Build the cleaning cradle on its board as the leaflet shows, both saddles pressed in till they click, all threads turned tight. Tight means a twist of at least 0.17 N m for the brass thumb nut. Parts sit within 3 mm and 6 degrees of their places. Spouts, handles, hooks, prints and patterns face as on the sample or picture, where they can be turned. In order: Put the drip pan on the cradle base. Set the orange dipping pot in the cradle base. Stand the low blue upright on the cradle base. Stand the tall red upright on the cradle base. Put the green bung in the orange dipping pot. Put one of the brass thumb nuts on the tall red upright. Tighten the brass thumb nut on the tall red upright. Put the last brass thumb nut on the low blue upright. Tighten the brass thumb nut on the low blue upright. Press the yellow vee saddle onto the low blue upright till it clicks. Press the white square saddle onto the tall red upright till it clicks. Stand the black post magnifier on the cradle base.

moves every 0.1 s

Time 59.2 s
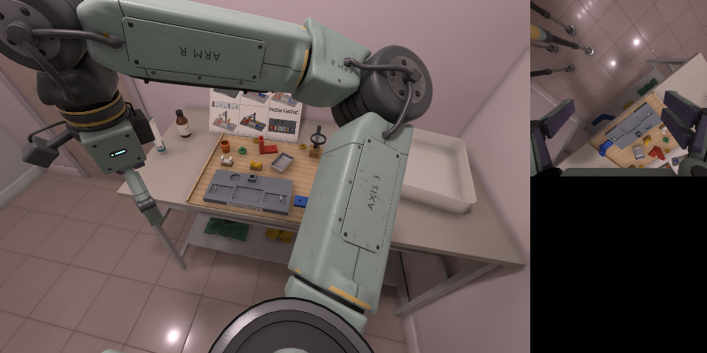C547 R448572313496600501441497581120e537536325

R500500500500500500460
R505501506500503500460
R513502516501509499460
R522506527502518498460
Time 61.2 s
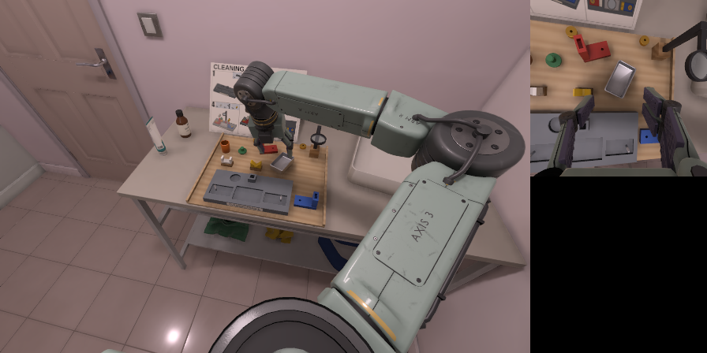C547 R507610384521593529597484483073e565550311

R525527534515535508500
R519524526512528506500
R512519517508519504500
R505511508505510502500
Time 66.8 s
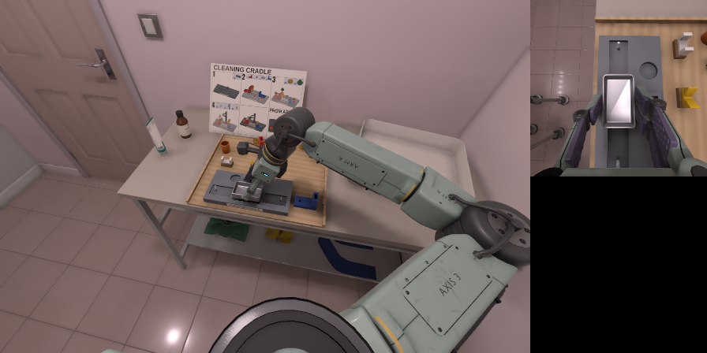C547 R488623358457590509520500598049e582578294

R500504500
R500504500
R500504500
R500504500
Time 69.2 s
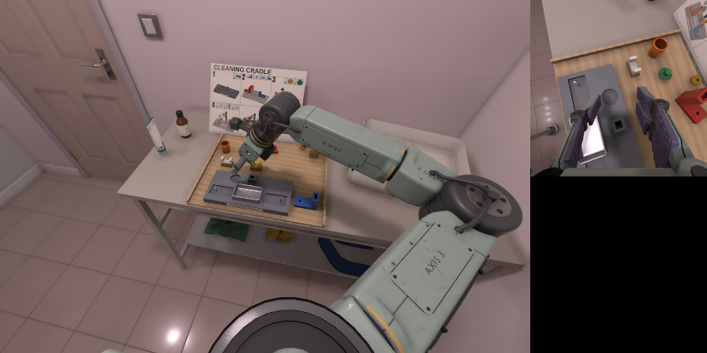C547 R480617378458586530551495586054e577573303

R485499533505517505500
R484499533505516505500
R485500533505517506500
R485501533505517507500
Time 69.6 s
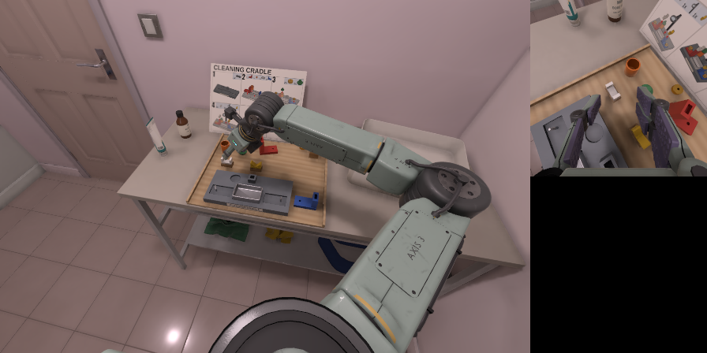C547 R474616391460581543568495573054e571573310

R485501532506516507500
R485503532506515507500
R486505530505515507500
R489506524505513507500
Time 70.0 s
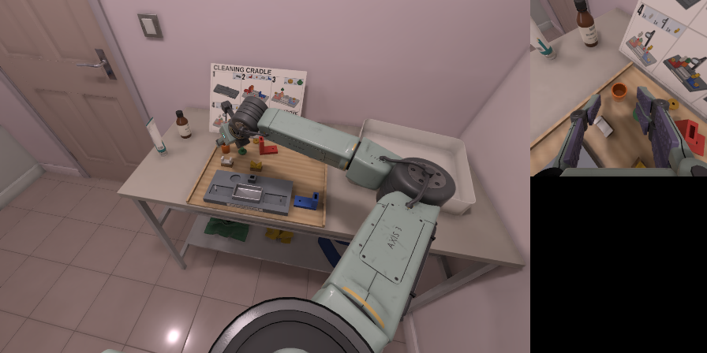C547 R468618406464573558584498554054e564577317

R492505515504509505500
R497503508502505503500
hold
hold
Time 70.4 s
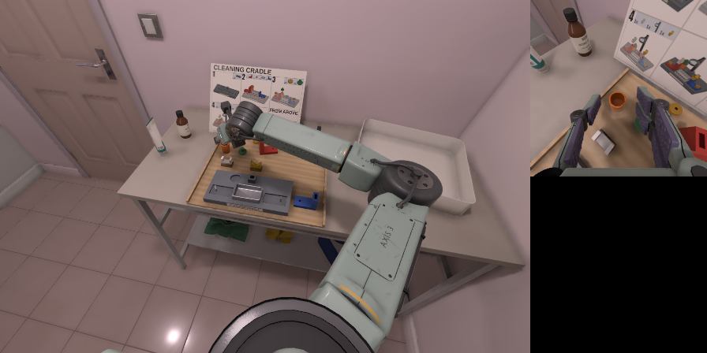C547 R466619409465570562588501548054e562580319

hold
R497508502
R495516505
R495518506
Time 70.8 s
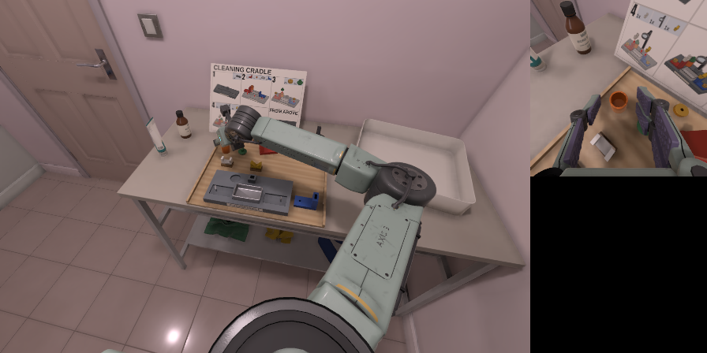C547 R465623410465570562588500548054e561582320

R497515506501500500500
R497512504
R498509503500500500473
R499506502
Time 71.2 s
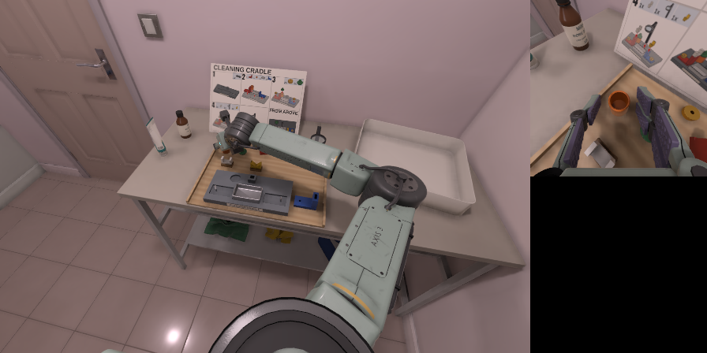C547 R464628412465570563588500548053e559585321

R500503501
hold
hold
R500500500
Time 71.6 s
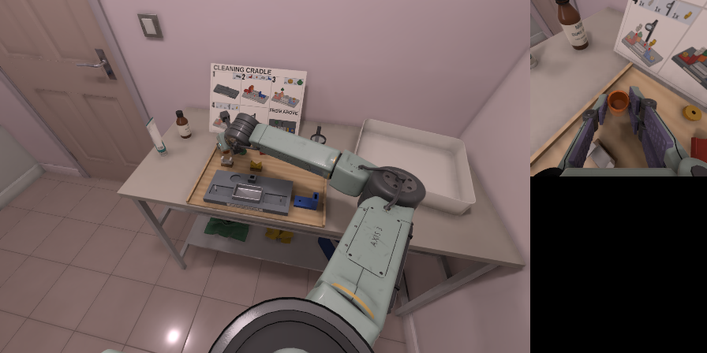C547 R464628412465570563588500548031e559586321

hold
hold
R500500500500500500494
hold
hold
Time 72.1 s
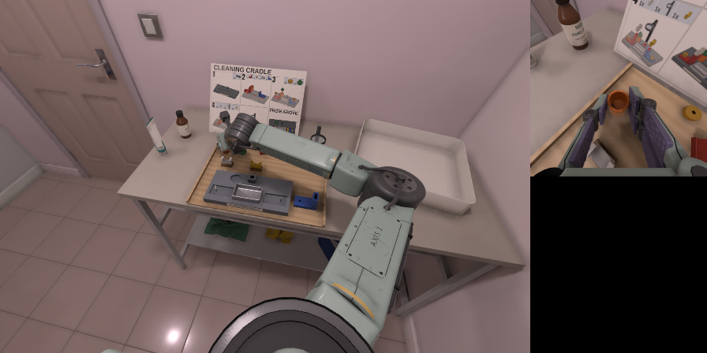C547 R464628412465570563588500548031e559586321

R500489499
R501477495
R506469482
R511469469
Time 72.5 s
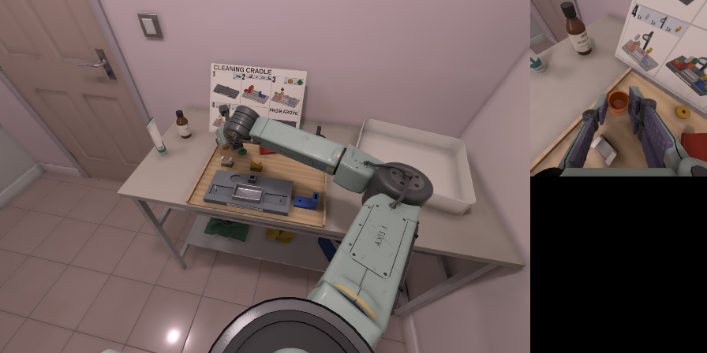C547 R465620408465570563588500548031e561582319

R514477459500501500500
R515485453
R516495450
R516503451
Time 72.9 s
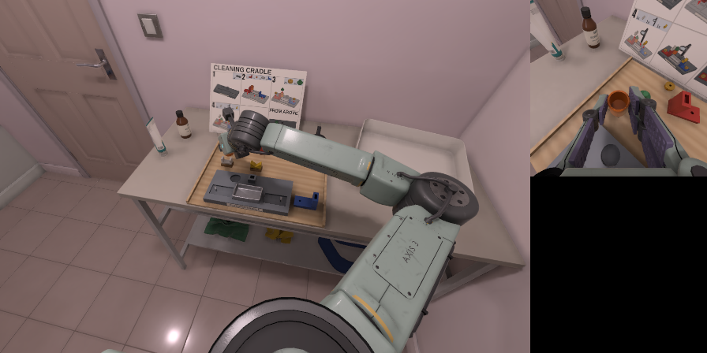C547 R471613389466569564588500547031e572579309

R514511457e520505473
R511517464499501500500
R507519477
R503516490
